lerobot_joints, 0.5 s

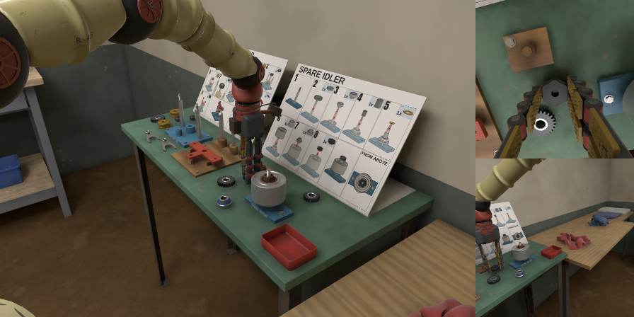R joints -5 54 18 50 0 58 -142, 812 71 34, -1 0 -100, -53 -85 1, 36. Torso joints 264. Camera 67 -419 548, 72 51 -47, 56 -83 -3
{"j1.pos": -5.2, "j2.pos": 54.5, "j3.pos": 17.6, "j4.pos": 50.3, "j5.pos": -0.2, "j6.pos": 57.6, "j7.pos": -142.4, "grip.pos": 27, "t1.pos": 263.9}

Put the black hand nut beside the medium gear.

{"j1.pos": -5.1, "j2.pos": 55.1, "j3.pos": 18.0, "j4.pos": 50.2, "j5.pos": -0.2, "j6.pos": 56.5, "j7.pos": -142.3, "grip.pos": 38, "t1.pos": 264.0}
